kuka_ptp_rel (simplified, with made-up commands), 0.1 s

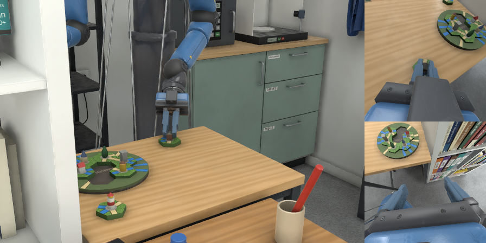R joints -6 -8 117 22 -76 134, 481 -94 141, 47 42 -78, 76 -64 12, 94. L joints 2 -38 110 -30 -25 37, 347 271 36, 75 23 -62, 30 -96 0, 16. Torso joints 790. Base. Camera 1490 763 498, -88 -35 -33, -37 93 1

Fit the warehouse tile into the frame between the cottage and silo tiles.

L: PTP_REL {A1 2.04, A2 1.13, A3 0.94, A4 8.77, A5 -0.90, A6 -10.83}
L: GRIP(0.3)
